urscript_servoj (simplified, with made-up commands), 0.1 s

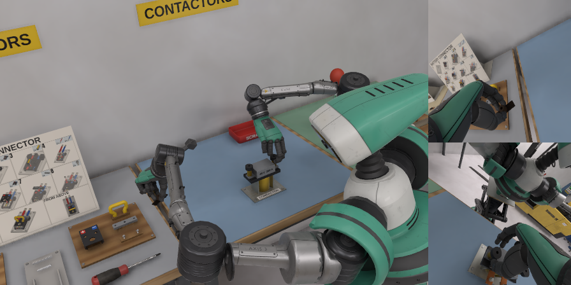R joints 130 46 -105 88 -39 104 73, 477 -181 121, 1 1 -100, -88 47 0, 32, tips 14 23 124, 24 70 125, 6 71 125, -10 40 66, -21 39 59. L joints 123 45 -95 89 77 -68 43, 675 180 122, 0 0 -100, -100 7 0, 7, tips 15 -35 124, 24 -59 125, 6 -56 125, -10 -43 56, -22 -42 51. Torso joints 118. Base. Camera -110 856 896, 54 -67 -51, -81 -58 -9
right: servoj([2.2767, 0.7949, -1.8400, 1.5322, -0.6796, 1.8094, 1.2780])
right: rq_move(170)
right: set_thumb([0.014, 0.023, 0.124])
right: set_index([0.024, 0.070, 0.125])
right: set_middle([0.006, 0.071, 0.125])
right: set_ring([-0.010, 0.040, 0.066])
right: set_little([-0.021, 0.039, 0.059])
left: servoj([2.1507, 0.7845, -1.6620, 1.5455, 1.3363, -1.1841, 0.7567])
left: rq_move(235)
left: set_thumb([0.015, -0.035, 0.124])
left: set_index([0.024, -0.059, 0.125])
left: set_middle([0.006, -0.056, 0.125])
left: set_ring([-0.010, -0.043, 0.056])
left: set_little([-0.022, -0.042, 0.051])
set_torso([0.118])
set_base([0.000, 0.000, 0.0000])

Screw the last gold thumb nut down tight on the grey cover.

right: servoj([2.2903, 0.6519, -1.8737, 1.4898, -0.7762, 2.0031, 0.8531])
right: set_middle([0.006, 0.070, 0.126])
right: set_ring([-0.010, 0.041, 0.065])
right: set_little([-0.021, 0.039, 0.060])
left: servoj([2.1470, 0.7853, -1.6637, 1.5462, 1.3353, -1.1806, 0.7575])
left: rq_move(255)
left: set_thumb([0.017, -0.046, 0.121])
left: set_index([0.023, -0.052, 0.123])
left: set_middle([0.006, -0.051, 0.123])
left: set_ring([-0.010, -0.044, 0.055])
left: set_little([-0.021, -0.042, 0.051])
set_torso([0.120])
set_base([0.000, 0.000, -0.0001])
